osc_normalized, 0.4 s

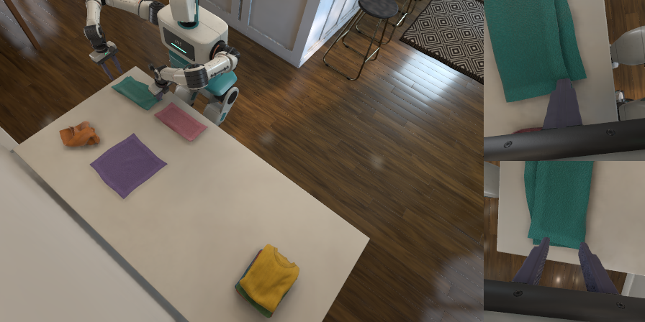R 380 -270 897, -6 11 -99, 100 -1 -6, 50. L 303 -41 819, 0 -31 -95, -100 0 0, 0. Base. Camera 944 901 2128, -42 -23 -88, -61 79 9

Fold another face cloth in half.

[0.000, 0.000, 0.000, 0.000, 0.000, 0.000, 0.21, -0.042, -0.014, 0.002, 0.000, 0.000, 0.000, 0.99, 0.000, 0.000, 0.000]
